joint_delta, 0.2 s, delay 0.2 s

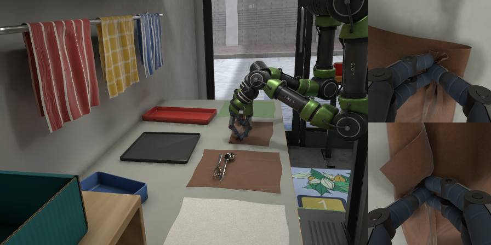R joints -31 -8 124 -19 -80 -151, 417 -48 28, 0 0 -100, -100 0 0, 0, tips 0 -7 146, 12 3 147, -12 3 148. L joints -24 -11 127 -16 -79 -158, 416 115 27, 0 0 -100, 100 0 0, 0, tips 0 6 146, 12 -5 146, -12 -4 147. Torso joints 549. Base. Camera 329 1328 515, 24 -91 -33, -97 -23 -6

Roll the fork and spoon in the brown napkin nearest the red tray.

R494491509497498505510t500489499i500515499m500515499 L495490508497501505511t500512499i500487500m500487499 B500500500
